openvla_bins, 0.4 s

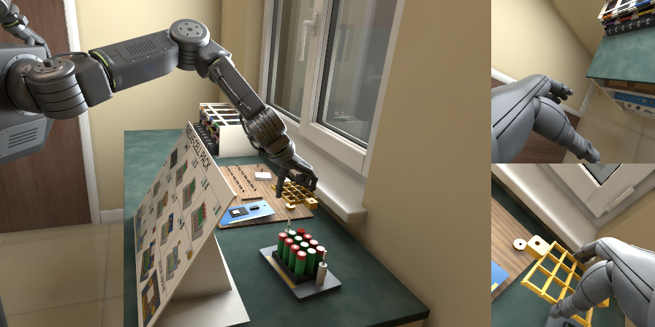R 119 70 843, -5 92 38, 92 -10 37, 72, tips 12 -1 105, 20 84 106, 5 83 105, -9 36 47, -18 35 43. L -684 -333 1117, -6 93 37, -28 34 -90, 81, tips 13 10 103, 18 -89 104, 3 -90 105, -11 -90 102, -24 -88 86. Base. Camera 500, 6 -92 -38

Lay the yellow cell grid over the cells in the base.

130 158 66 129 121 125 181 128 128 128 128 128 128 128 128 128 128 128 128 128 128 128 128 128 128 128 128 128 255 128 128 128 128 128 128 128 128 128 128 128 128 128 128 128 128 128 128
